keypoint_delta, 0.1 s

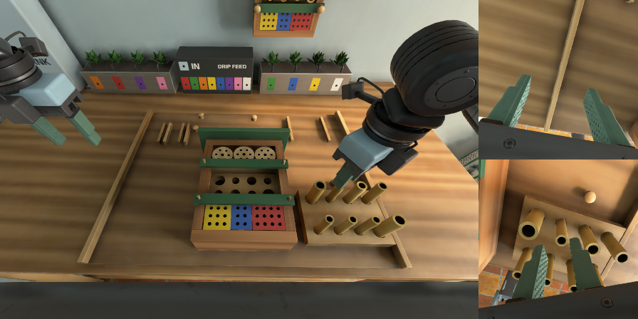R 202 309 191, -1 100 0, 87 1 50, 27. L -319 273 259, 1 100 1, 100 -1 -1, 61. Base. Head 0 53. Camera 439, 0 80 60, 100 0 0

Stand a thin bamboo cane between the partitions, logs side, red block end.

R503503501504499502497499497 L500500500499501500499501500 B500500500
